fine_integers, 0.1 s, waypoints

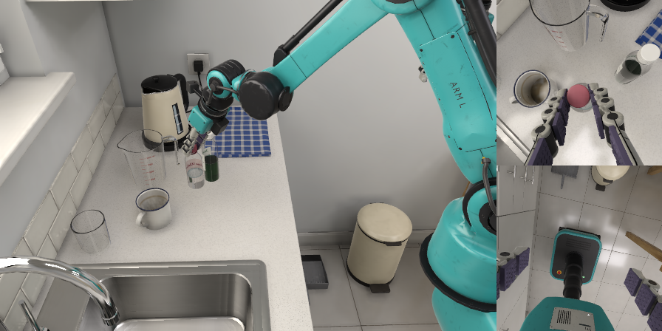R 487 62 361, 0 0 -100, 0 -100 0, 116. L 443 698 208, 31 38 -87, 78 -63 0, 26. Camera -367 576 779, 79 -2 -62, -3 -100 0
48698,6216,36083,31394,-7,-36,11600,44290,69789,20788,-25627,-12320,-6759,2603

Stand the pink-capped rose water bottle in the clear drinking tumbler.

48697,6250,36076,31406,-6,-14,11600,41174,75246,26151,-24787,-13445,-6585,38
